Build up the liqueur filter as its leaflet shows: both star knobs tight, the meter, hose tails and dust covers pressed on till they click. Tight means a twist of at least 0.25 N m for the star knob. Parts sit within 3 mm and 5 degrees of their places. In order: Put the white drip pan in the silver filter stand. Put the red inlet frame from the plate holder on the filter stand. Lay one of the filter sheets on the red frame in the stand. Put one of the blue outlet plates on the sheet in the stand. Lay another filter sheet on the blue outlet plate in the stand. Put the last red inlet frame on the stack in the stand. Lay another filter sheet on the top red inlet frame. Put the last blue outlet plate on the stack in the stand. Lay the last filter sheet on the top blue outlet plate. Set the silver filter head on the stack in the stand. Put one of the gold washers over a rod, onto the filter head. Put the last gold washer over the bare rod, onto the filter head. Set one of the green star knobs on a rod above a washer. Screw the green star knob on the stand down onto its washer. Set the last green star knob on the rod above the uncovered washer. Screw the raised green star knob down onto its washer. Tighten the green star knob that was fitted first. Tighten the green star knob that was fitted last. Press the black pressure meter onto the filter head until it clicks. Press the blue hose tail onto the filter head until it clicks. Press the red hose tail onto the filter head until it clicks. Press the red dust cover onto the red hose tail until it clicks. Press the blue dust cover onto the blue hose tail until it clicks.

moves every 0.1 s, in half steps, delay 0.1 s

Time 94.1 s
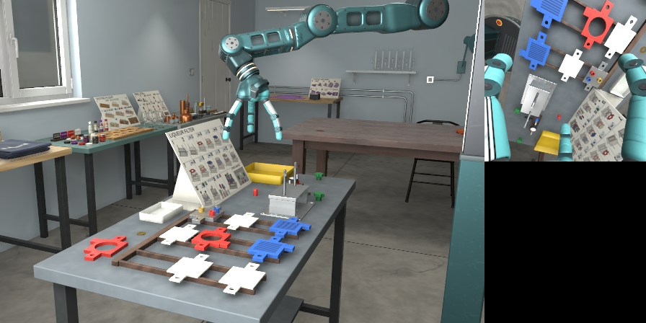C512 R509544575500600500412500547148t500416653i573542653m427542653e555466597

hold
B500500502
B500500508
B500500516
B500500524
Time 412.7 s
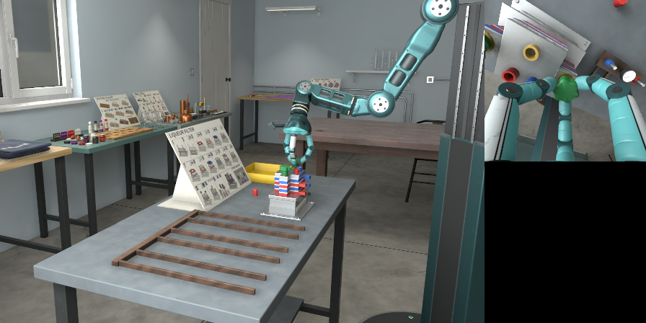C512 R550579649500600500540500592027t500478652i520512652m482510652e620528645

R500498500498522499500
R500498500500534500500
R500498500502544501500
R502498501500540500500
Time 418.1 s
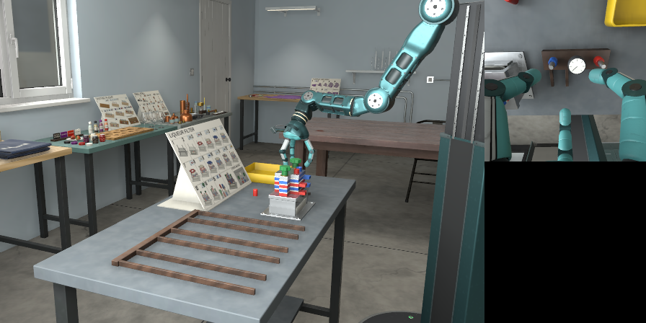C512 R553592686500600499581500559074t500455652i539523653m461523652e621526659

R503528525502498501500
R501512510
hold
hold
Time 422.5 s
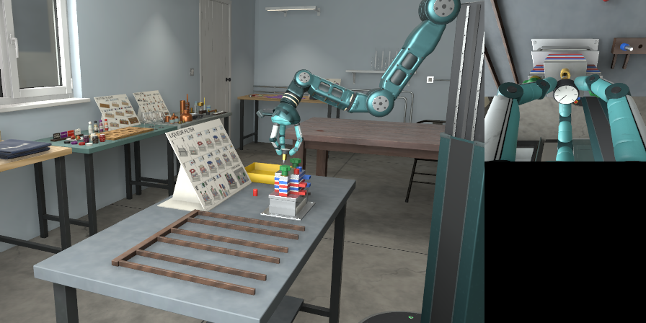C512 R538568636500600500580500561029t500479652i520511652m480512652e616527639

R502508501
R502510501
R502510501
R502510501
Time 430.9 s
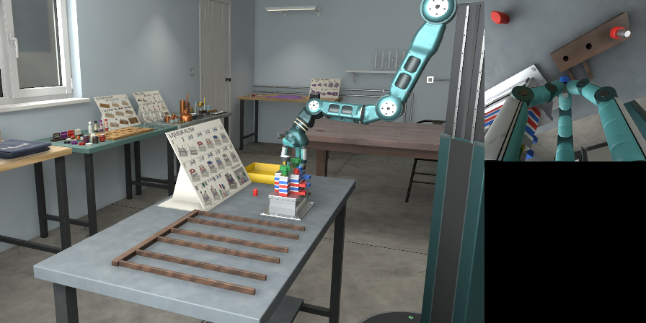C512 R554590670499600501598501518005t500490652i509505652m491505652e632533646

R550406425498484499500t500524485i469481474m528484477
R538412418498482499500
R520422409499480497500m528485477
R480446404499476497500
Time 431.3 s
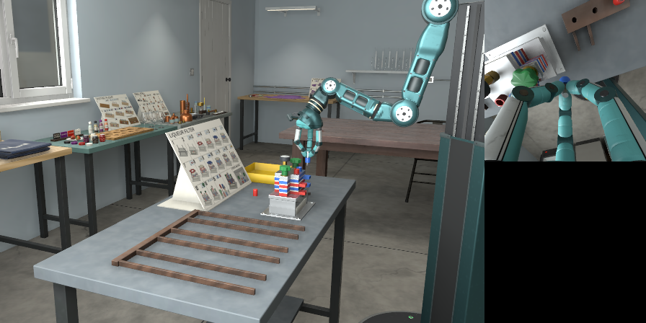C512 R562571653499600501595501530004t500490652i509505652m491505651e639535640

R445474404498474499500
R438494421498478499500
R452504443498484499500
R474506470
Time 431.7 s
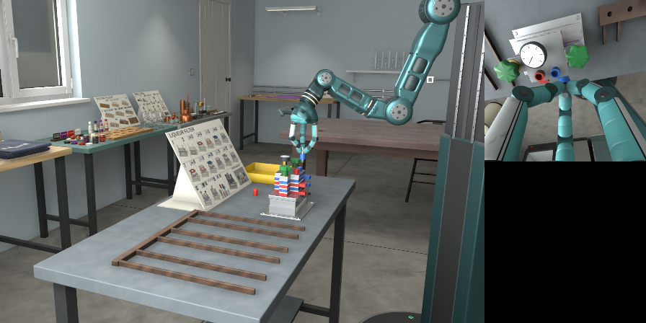C512 R553568638500600501590500544004t500490652i509505652m491505651e631534638

hold
hold
R502498501
R500500500
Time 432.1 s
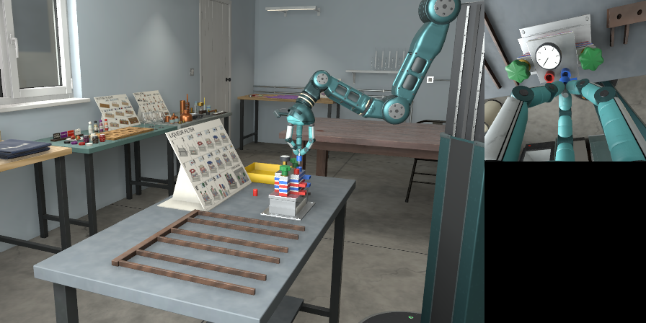C512 R551568635500600500589500546004t500490652i509505652m491505651e628533637

R500506500
R501510503
R502510504
R503510502
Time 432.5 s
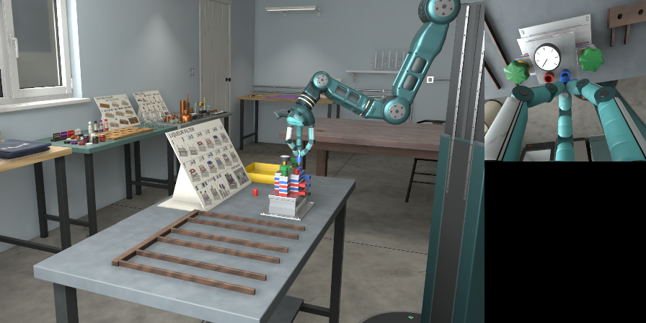C512 R551570636500600500589500546004t500490652i509505652m491505651e629533637

R502512501
R500512500
R498512499
R500512500t501524485i469481474m528485477
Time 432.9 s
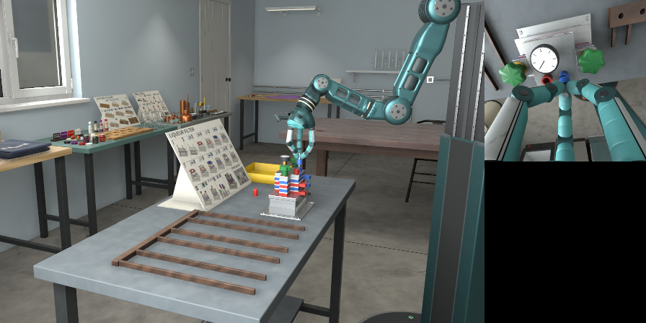C512 R551572636500600500589500546004t500490652i509505652m491505651e630533637

R500512500t501524485i469481474m528485477
R500510500t501524485i469481474m528485477
R500510500t501524485i469481474m528485477
R501512498t501524485i469481474m528485477
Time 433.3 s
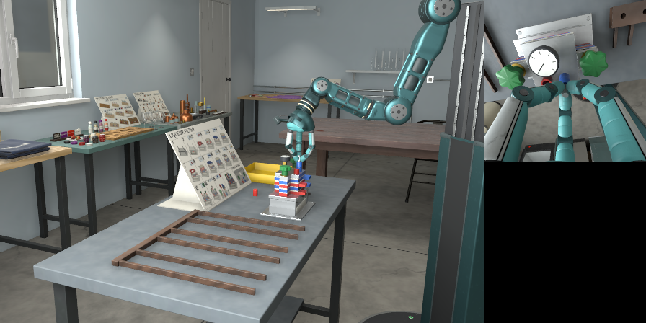C512 R551574636499600500589501546004t500490652i509505652m491505651e630533637

R500512500t501524485i470481475m528485478
Rt501523485i470481475m528485478
Rt501523485i470481475m528486478
Rt501523485i470481475m528486478
R499502502t501523486i470481475m528486478
Rt501523486i470481475m528486478
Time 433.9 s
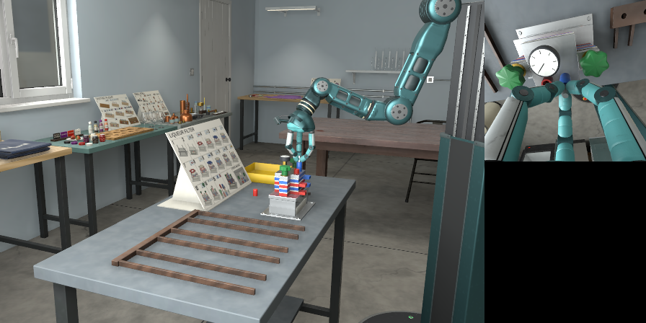C512 R551574636499600500589501546004t500490652i509505652m491505651e630533637

Rt501523485i470481474m528486477
Rt501523485i470481474m529486477
Rt501523485i470481474m528486477
Rt501523486i470481475m528486478
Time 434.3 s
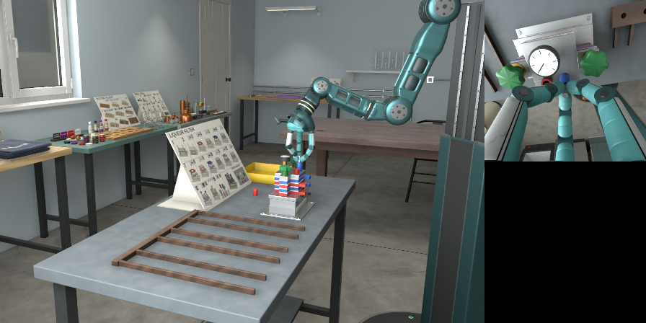C512 R551574636500600500589500546004t500490652i509505652m491505651e630533637

R500502500t501523486i470481475m528486478
R502500501t501523486i470481475m529486478
R502498501t501523485i470481474m528486477
Rt501524485i470480474m528486477
Rt501524485i470480474m528486477
Rt501524485i470480474m528486477
Rt501524485i470480474m528486477
Rt501524485i470480474m528486477
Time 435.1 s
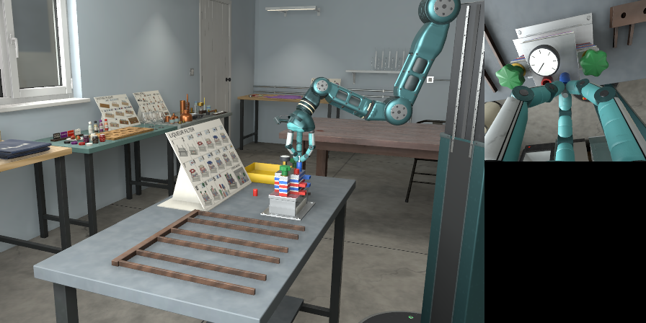C512 R551574636500600500589500546004t500490652i509505652m491505651e630533637

Rt501524485i470480474m528486477
Rt501514493i482488488m517492489
Rt500501499i498499499m502499499
Rt500499500i501500500m499500500
R499500502t500499500i501501500m499501500
R499500502t500499499i501501499m499501499
Rt500498499i502501499m499501499
Rt500496499i503502499m497501499
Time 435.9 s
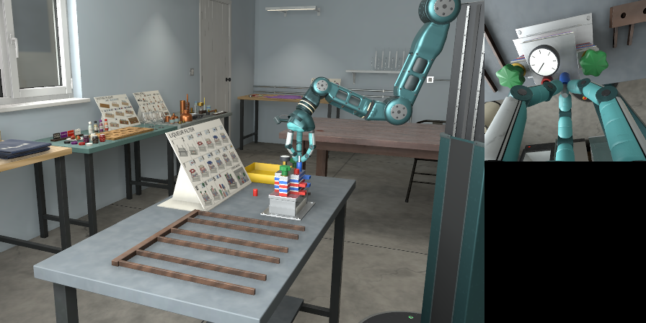C512 R551574636500600500589500546010t500487652i511506652m488507652e630533637

Ri503502500
Rt500499500
Rt500500501i502501501m499500501
hold
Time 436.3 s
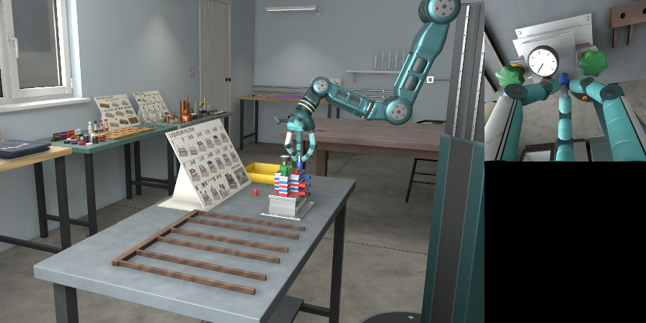C512 R551574636500600500589500546016t500484652i514508652m486508652e630533637

Rt500499500m499500501
R500494500t500499500
R500480500
R500468500
R500468500
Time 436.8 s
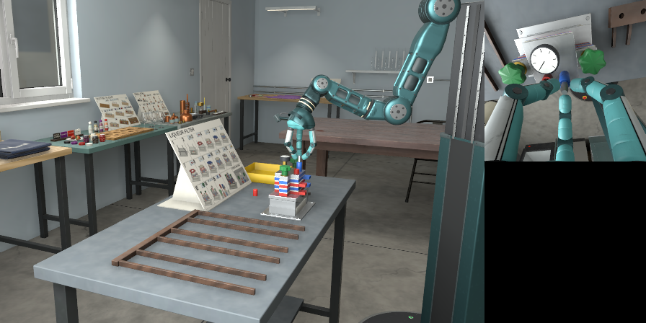C512 R551571636500600500589500546017t500483652i515509653m486508652e630533637

R500476500
R500488500
hold
hold
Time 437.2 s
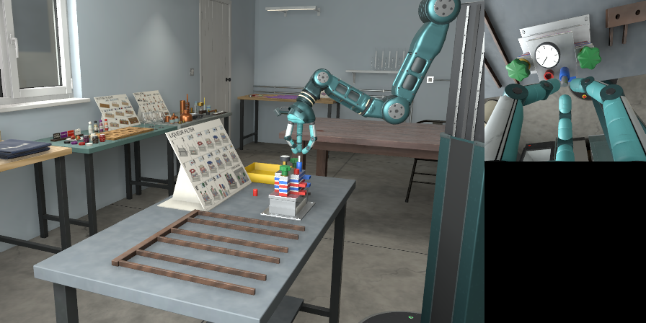C512 R551567636500600500589500546017t500483652i515509653m486508652e628533637

R502500524500506500500t500495500i505503500m495503500
R506504552500514500500t500489500i509505500m490506500
R509512582500522500500t500487500i512507500m488507500
R511522602500526500500t500490500i509505500
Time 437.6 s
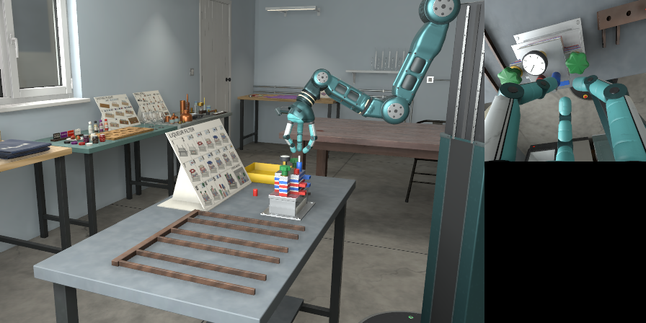C512 R552568643500600500592500539031t500476652i520512653m480512652e629533639

R512536612500530500500
R512546612501530498500
R512554608501528498500
R511560607502528501500
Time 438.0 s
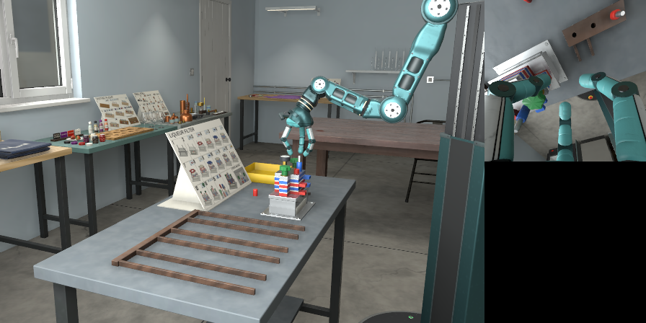C512 R555577669501600499599500517046t500469652i527516653m473516652e631533646

R511564607502528501500
R512562605502528501500
R510556597502526501500
R508550584503522499500
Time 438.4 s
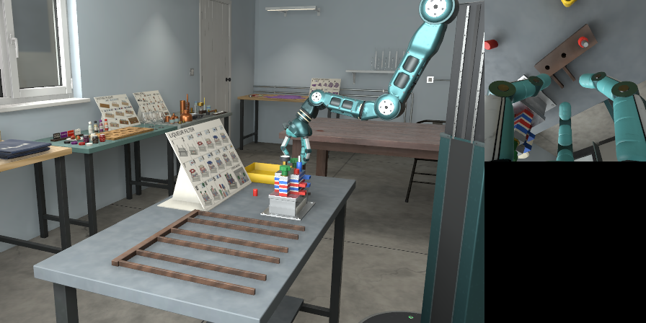C512 R557590691500600499600500496046t500469652i527516653m473516652e629531654

R504538563503518499500
R503526542502512501500
R502512520
hold
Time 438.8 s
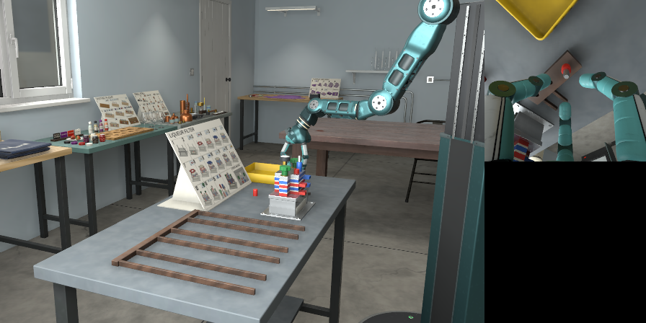C512 R558596701500600499599500487046t500469652i527516653m473516652e626528658

hold
hold
R500524500t500502500i497498500m502499500
R499548502t500505500i495497500m504498500
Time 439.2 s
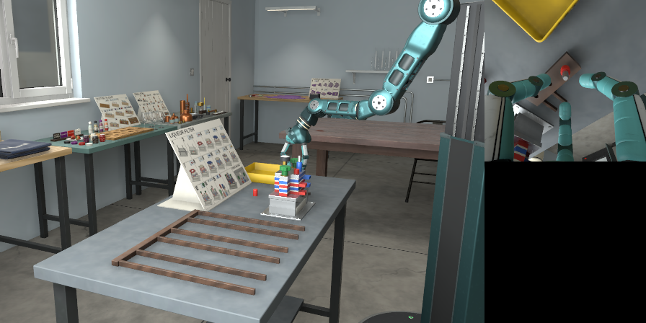C512 R558598701500600500599500487046t500469652i527515653m473516652e626528659

R501554503
R502544501t500505500i495497500m504498500
R502526501t500505500i495497500m504498500
Ri495497500
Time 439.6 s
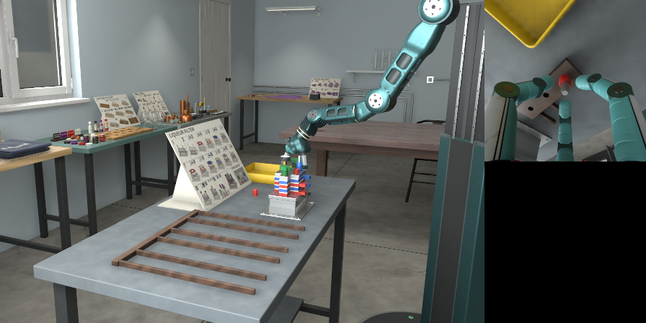C512 R558607701500600499599500487035t500474652i522512653m477513652e624527660

Rt500505500i495497500m504498500
Rt500505500i495497500m504498500
Ri495497499
Rt500505500i495497499m504498500
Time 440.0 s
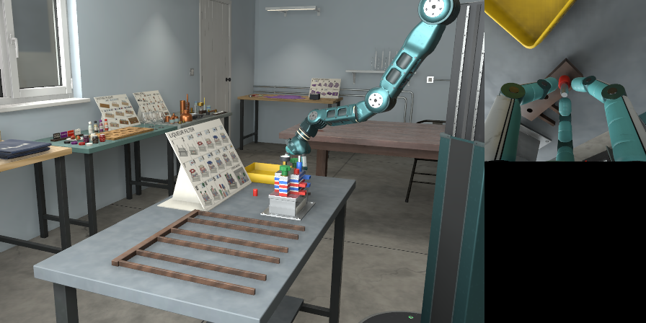C512 R558607701500600500599500487022t500481652i515509653m482511652e624527661

Rt500505500i495497500m504498500
Rm504498500
Rt500505500i496498500m504498500
Rt500505500i495497500m504498500
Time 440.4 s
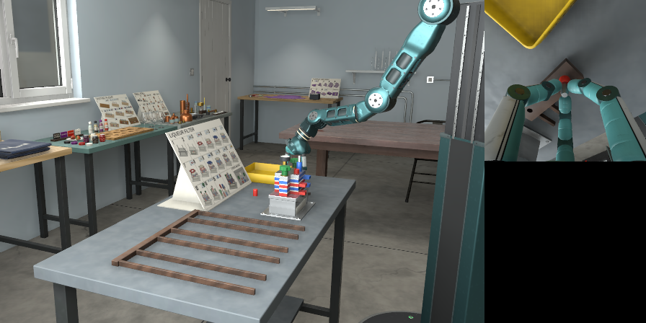C512 R558607701500600500599500487012t500486652i510506653m486508652e624527661

Rt500505500m504498500
Rt500499499i500500499m504498500
Rt500498499i500500499m504498500
Rt500507497i491495495m506497497
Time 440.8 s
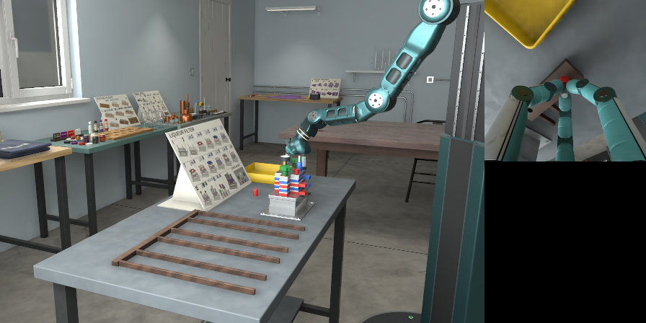C512 R558607701500600500599500487009t500486652i510506653m489506653e624527661

Rt500517493i481489489m515492491
Rt500521490i475485483m521488484
Rm522488484
hold
